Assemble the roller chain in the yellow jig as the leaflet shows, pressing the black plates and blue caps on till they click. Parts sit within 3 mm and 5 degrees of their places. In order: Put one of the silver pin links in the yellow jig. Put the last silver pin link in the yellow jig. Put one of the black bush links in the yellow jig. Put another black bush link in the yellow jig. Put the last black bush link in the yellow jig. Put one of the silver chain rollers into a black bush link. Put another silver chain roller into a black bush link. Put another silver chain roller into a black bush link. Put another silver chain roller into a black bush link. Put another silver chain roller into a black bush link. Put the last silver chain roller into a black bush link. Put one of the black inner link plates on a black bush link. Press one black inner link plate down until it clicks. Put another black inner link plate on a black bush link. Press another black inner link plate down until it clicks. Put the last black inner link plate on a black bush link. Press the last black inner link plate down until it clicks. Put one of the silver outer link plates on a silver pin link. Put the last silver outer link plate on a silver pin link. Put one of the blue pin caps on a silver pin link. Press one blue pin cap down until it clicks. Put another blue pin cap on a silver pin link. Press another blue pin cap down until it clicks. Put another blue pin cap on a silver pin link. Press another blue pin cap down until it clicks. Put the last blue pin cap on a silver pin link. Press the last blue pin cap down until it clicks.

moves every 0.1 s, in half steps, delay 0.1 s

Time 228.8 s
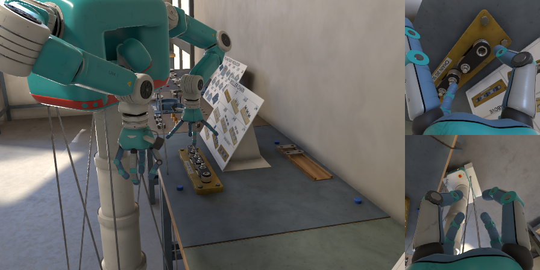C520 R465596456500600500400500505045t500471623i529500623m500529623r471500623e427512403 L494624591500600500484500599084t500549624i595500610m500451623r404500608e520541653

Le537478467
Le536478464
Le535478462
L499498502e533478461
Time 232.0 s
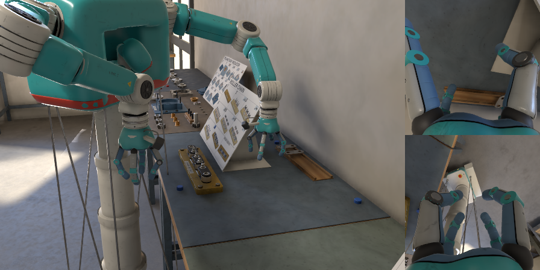C520 R465596456500600500400500505045t500471623i529500623m500529623r471500623e427512403 L562621555500600500406500534092t500553624i595500610m500447623r404500608e544530613

L592494558500470500500
L587496565500468500500
L577500576501468498500
L567502586501468498500
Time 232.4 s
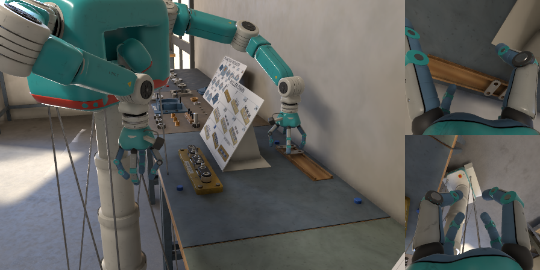C520 R465596456500600500400500505045t500471623i529500623m500529623r471500623e427512403 L581621568500600500401500511092t500553624i595500610m500447623r404500608e543530616

L556506594500470500500
L544510596500470500500
L534524595501472498500
L529538585501476498500
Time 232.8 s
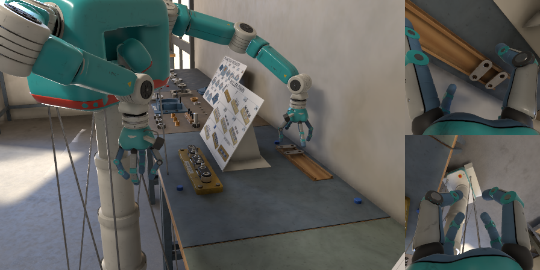C520 R465596456500600500400500505045t500471623i529500623m500529623r471500623e427512403 L593623589499600500401499487092t500553624i595500610m500447623r404500608e541532622

L519548560500484500500
L509554533500490500500
L504538514
hold
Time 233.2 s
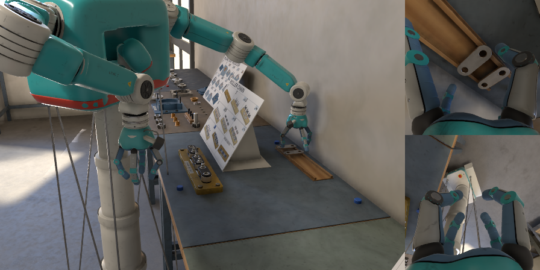C520 R465596456500600500400500505045t500471623i529500623m500529623r471500623e427512403 L596635600499600500403499476092t500553624i595500610m500447623r404500608e539541619

hold
L498496499
hold
hold
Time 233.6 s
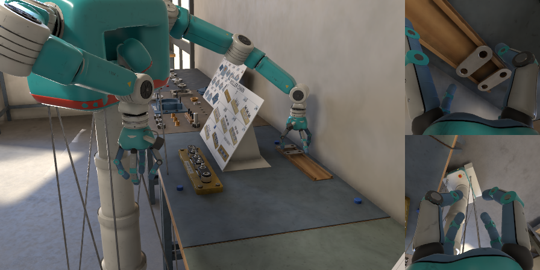C520 R465596456500600500400500505045t500471623i529500623m500529623r471500623e427512403 L597635600500600500403500476092t500553624i595500610m500447623r404500608e538542618

L498510499501500498500
L496522499
L496528499
L498524499
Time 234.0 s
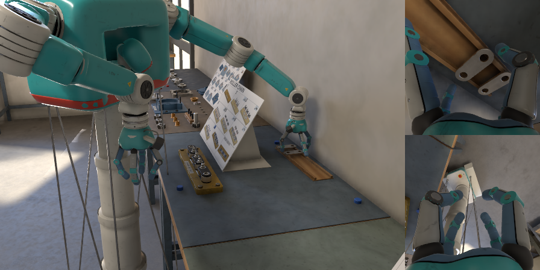C520 R465596456500600500400500505045t500471623i529500623m500529623r471500623e427512403 L596639600500600500403500476092t500553624i595500610m500447623r404500608e538544616

L497514501
hold
hold
Lt500495500i501500499m500504500
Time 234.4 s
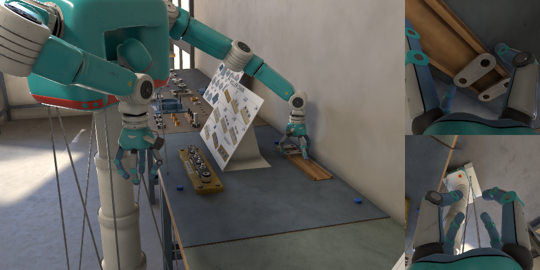C520 R465596456500600500400500505045t500471623i529500623m500529623r471500623e427512403 L596642600500600500403500476092t500553624i595500610m500447623r404500608e537548612

Lt500487500m500512500
hold
Lt500500499m500503500
Lt500493498i499500500m500515498r503500503
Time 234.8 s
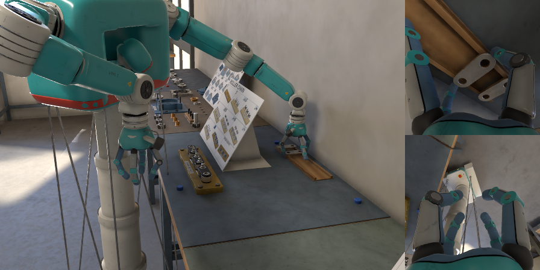C520 R465596456500600500400500505045t500471623i529500623m500529623r471500623e427512403 L596642600500600500403500476079t500545624i594500610m500453623r404500608e537548612

Lt500483496i497500502m500529494r505500504
Lt500477495i495500504m500534491r505500504
Li495500503m500532491r505500504
Lt500472493i497500502m500535489r505500504
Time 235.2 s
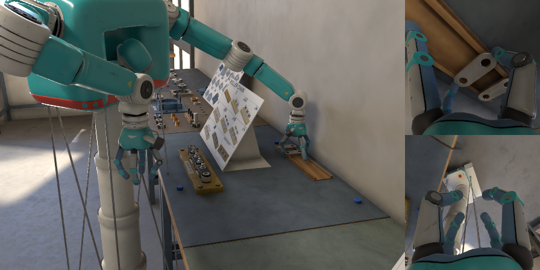C520 R465596456500600500400500505045t500471623i529500623m500529623r471500623e427512403 L596642600500600500403500476077t500546623i588500615m500456623r408500612e537548612

Li498500501r505500504
Lr506500504
Li501500499m500536489r506500504
Lt500474494r506500504
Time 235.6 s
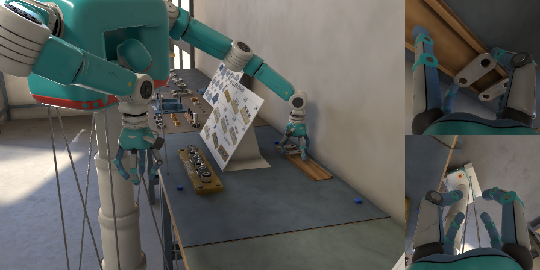C520 R465596456500600500400500505045t500471623i529500623m500529623r471500623e427512403 L596642600500600500403500476076t500545623i582500619m500455623r414500616e537548612

L500496500r506500503
hold
L500496500
Lr505500502
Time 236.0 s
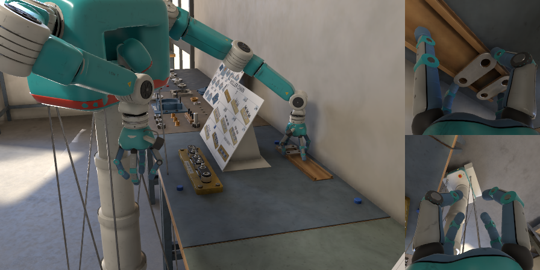C520 R465596456500600500400500505045t500471623i529500623m500529623r471500623e427512403 L596642600500600500403500476076t500545623i581500620m500456623r420500619e537548611

hold
hold
hold
hold
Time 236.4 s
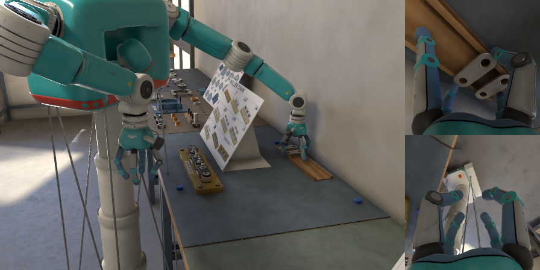C520 R465596456500600500400500505045t500471623i529500623m500529623r471500623e427512403 L597642600500600500403500476076t500545623i581500620m500456623r423500621e537548611

L498468499
L494440494500496500500
L482424474500488500500
L465424449500478500500
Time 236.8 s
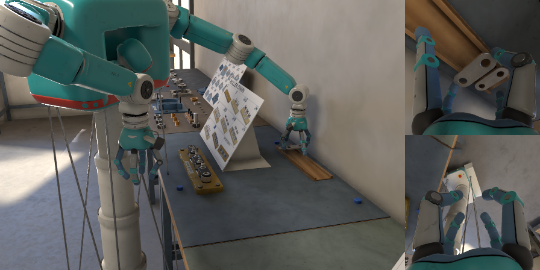C520 R465596456500600500400500505045t500471623i529500623m500529623r471500623e427512403 L596634599500600501403501474076t500545623i581500620m500456623r423500621e538542618

L449444429500470500500
L441472415499464502500
L439490408499460502500
L439496408500460500500
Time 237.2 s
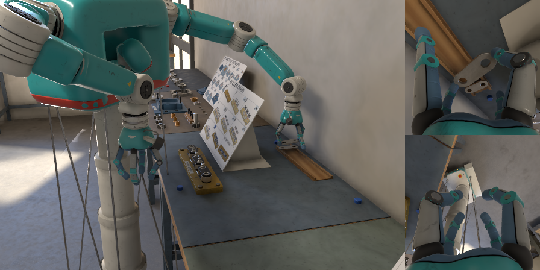C520 R465596456500600500400500505045t500471623i529500623m500529623r471500623e427512403 L585624582500600501412501452076t500545623i581500620m500456623r424500621e541531624

L435498409500460500500e508500465
L432496412498458499500e510500461
L425496418498458499500
L422496421499460502500
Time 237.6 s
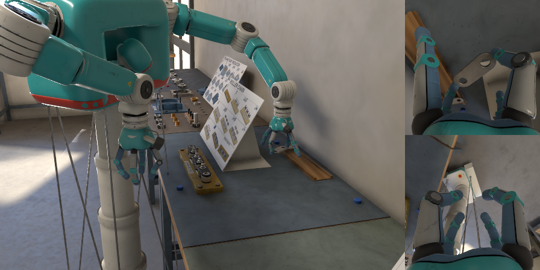C520 R465596456500600500400500505045t500471623i529500623m500529623r471500623e427512403 L572624562501600501431501428076t500545623i581500620m500456623r424500621e543531617

L415498429499460502500
L410496438500458500500
L402496454500458500500
L396496469500456500500
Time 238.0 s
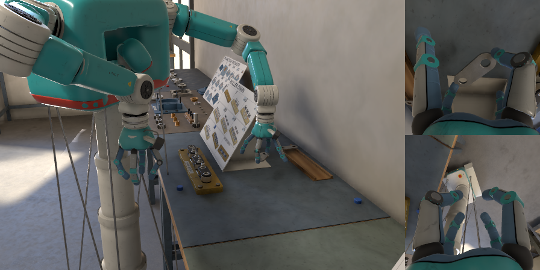C520 R465596456500600500400500505045t500471623i529500623m500529623r471500623e427512403 L553624547500600501455501411076t500545623i581500620m500456623r424500621e543533609

L393498490500456500500
L390498505500456500500
L389498520499456502500
L392496529499458502500
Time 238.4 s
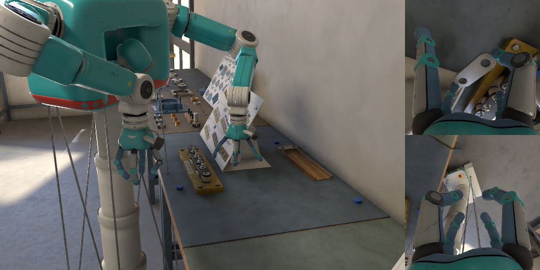C520 R465596456500600500400500505045t500471623i529500623m500529623r471500623e427512403 L530624545500600500486500401076t500545623i581500620m500456623r424500621e542538609

L395496537502460501500
L402500537502462501500
L419512531500468500500e478540513
L446520521500478500500
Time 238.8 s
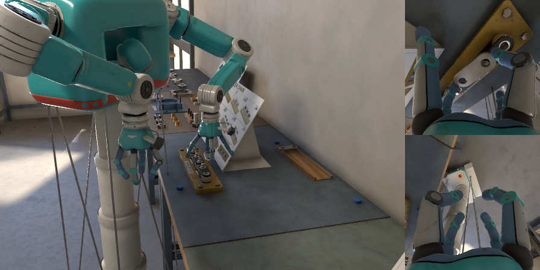C520 R465596456500600500400500505045t500471623i529500623m500529623r471500623e427512403 L508625552499600500515500401076t500545623i581500620m500456623r424500621e537546614

L473514510
L490504503
hold
hold
L500498500500498500500
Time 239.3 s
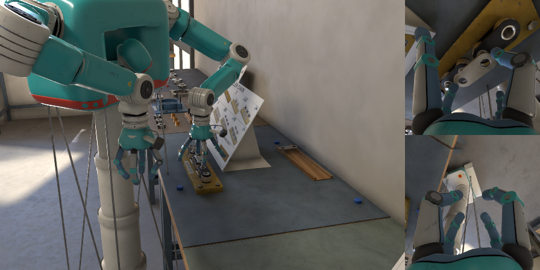C520 R465596456500600500400500505045t500471623i529500623m500529623r471500623e427512403 L503628554500600500522500402076t500545623i581500620m500456623r424500621e535551614

hold
L500502500
L502506501500498500500
L501510503
